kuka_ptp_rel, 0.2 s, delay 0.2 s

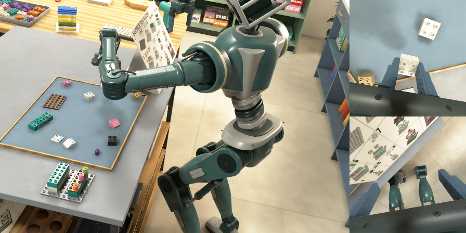R joints 115 26 -91 98 -66 96 -106, 411 -67 249, 0 0 -100, 0 -100 0, 110. L joints 71 62 -68 105 -98 97 -48, 445 318 71, 0 1 -100, 100 3 0, 30. Torso joints 316. Base. Camera -687 1328 979, 49 -66 -57, -74 -66 13

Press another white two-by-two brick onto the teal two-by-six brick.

R: PTP_REL {A1 -0.07, A2 0.12, A3 -0.02, A4 -0.03, A5 -0.04, A6 -0.02, A7 -0.14}
L: PTP_REL {A1 -1.34, A2 9.04, A3 1.59, A4 2.52, A5 2.41, A6 -1.20, A7 -3.18}
L: GRIP(18.9)
